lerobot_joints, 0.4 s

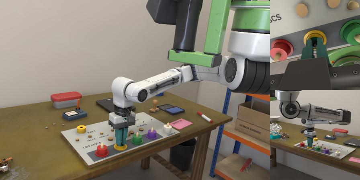R joints 53 81 -110 130 70 -82 100, 730 30 783, 0 0 -100, -34 -94 0, 11. Torso joints 340. Camera 247 626 1234, 56 -77 -29, -79 -60 7
{"j1.pos": 53.2, "j2.pos": 80.9, "j3.pos": -109.7, "j4.pos": 130.4, "j5.pos": 70.0, "j6.pos": -81.5, "j7.pos": 100.0, "grip.pos": 12, "t1.pos": 339.8}

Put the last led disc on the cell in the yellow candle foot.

{"j1.pos": 53.3, "j2.pos": 81.1, "j3.pos": -109.3, "j4.pos": 130.6, "j5.pos": 70.4, "j6.pos": -81.7, "j7.pos": 100.1, "grip.pos": 28, "t1.pos": 339.8}
